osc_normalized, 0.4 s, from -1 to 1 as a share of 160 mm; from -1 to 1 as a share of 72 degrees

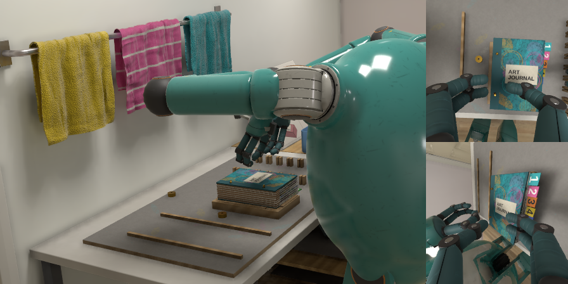R 389 8 165, -27 74 -62, 33 -53 -78, 30, tips 0 -24 145, 12 23 147, -12 23 147. L 334 124 152, 31 13 -94, 34 -94 -1, 27, tips 0 23 130, 12 -21 131, -12 -21 131. Base. Camera -927 1153 655, 78 -57 -26, -60 -80 -7

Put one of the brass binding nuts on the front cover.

[-0.003, 0.005, 0.126, -0.128, -0.122, 0.067, 0.53, 0.000, 0.000, 0.000, 0.000, 0.000, 0.000, 0.000, 0.000, 0.000, 0.000, 0.000, 0.000, 0.000, 0.000, 0.000, 0.58, 0.000, 0.000, 0.000, 0.000, 0.000, 0.000, 0.000, 0.000, 0.000, 0.000, 0.000, 0.000]
